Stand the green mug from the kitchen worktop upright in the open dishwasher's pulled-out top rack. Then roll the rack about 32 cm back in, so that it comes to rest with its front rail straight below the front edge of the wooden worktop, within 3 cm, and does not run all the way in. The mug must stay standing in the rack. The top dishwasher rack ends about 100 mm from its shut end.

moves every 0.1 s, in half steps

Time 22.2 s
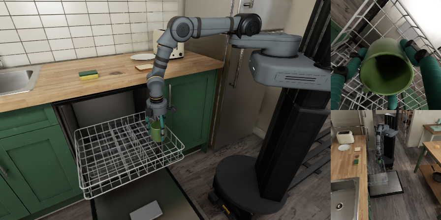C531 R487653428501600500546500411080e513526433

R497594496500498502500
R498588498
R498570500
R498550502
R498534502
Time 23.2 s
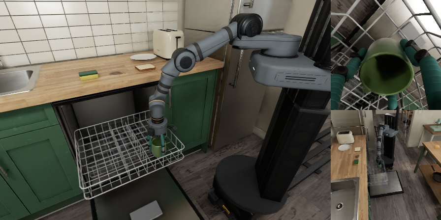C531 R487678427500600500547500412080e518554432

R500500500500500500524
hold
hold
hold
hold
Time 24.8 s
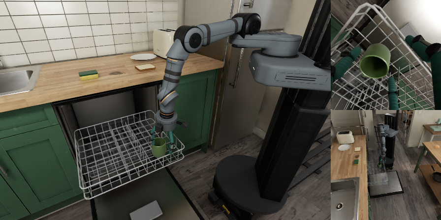C531 R497659414493599513547515413104e521531418

R565506418524502513500
R564508416524502513500
R558522425522500511500
R550540438517500508500
R529556465511500504500
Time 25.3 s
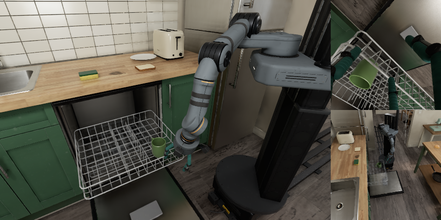C531 R513665394483593533544537418104e540542392

R507564491
R492552515
R482530531
R478512540
R478504544
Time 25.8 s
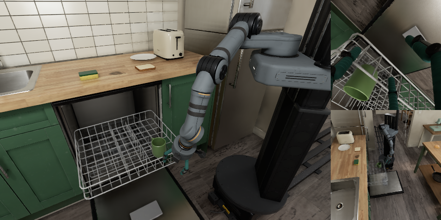C531 R509675401483593533544537418104e540553394

R475500548
R468500559
R462500572
R457500581
R454500586
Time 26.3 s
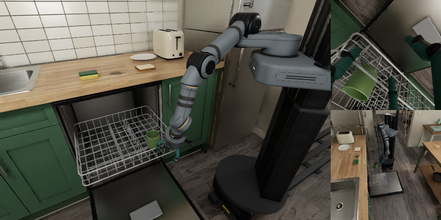C531 R499675419483593533544537418104e533553408

R454500586
R454500586500500502500
R454500586
R454500586
R454500586
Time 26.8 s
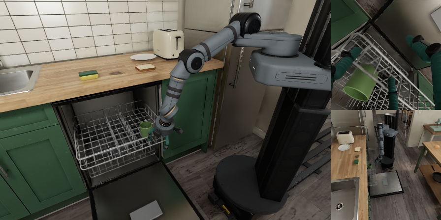C531 R487675443482593533544537418104e525554427

R454498584
R454498584
R457500579
R460500571
R468500555
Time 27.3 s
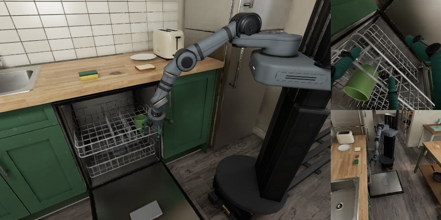C531 R475675465483593533544537418104e520557443

R476500540
R489500522
hold
R498500500
hold
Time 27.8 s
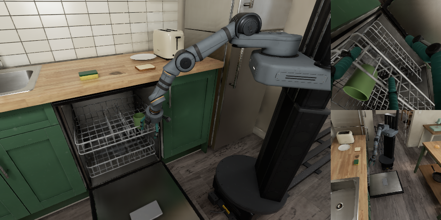C531 R473675469482593533544537418104e520558446

hold
R506494487
R518484469
R527474450
R533470439
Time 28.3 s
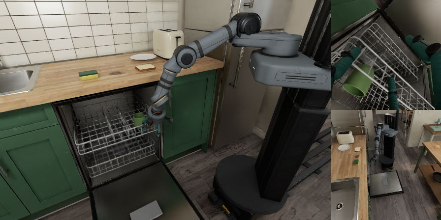C531 R477671461482593533544538418104e520553443

R535470436
R535470436
R530474445
R524480458
R517488475
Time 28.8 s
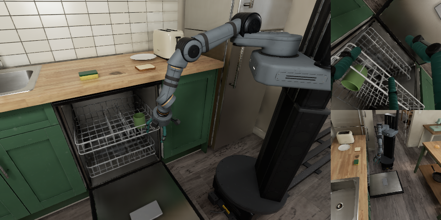C531 R485664446481592533544538419104e523543432

hold
hold
hold
hold
hold
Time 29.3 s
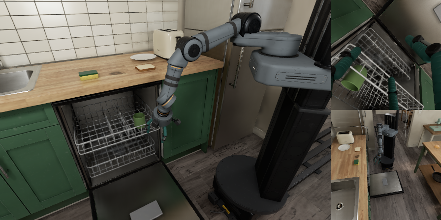C531 R485664446482593533544538418104e523542431

hold
hold
hold
hold
hold
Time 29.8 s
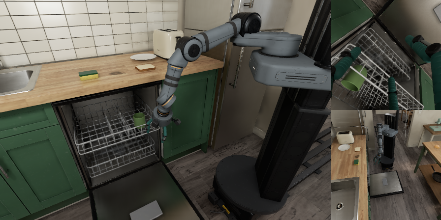C531 R485664446482593533544538418104e523542431

done
